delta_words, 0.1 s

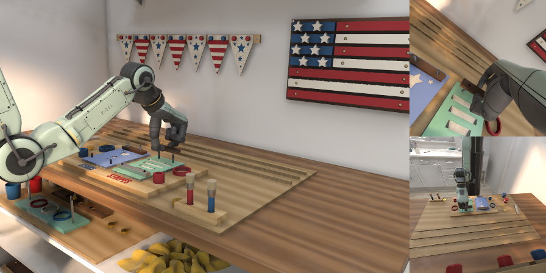R -106 315 1061, 0 100 1, 64 -1 76, 7, tips 23 37 128, 24 73 130, 8 53 76, -13 51 67. Base. Camera 380, 0 24 97, 100 -2 0

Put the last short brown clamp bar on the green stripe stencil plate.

R down 2 near 2 tipaway 1 tipright 2 close 7t500504498i501495498m500500500r500500500 B500500500
